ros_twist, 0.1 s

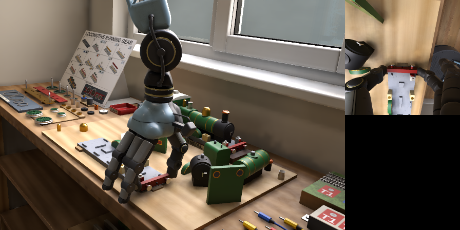R 565 -149 41, 0 -1 -100, -98 -22 0, 76, tips 0 -52 176, 30 100 174, 0 47 178, -30 100 174. Camera 260 -745 397, 47 83 -30, 88 -47 7

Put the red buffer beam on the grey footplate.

twist: {linear: {x: 0.000, y: 0.000, z: 0.000}, angular: {x: 0.00, y: 0.00, z: 0.00}}
gripper: {position: 0.061}
thumb: {thumb_x: 0.000, thumb_y: 0.000, thumb_z: 0.000}
index: {index_x: 0.000, index_y: 0.000, index_z: 0.000}
middle: {middle_x: 0.000, middle_y: 0.000, middle_z: 0.000}
ring: {ring_x: 0.000, ring_y: 0.000, ring_z: 0.000}
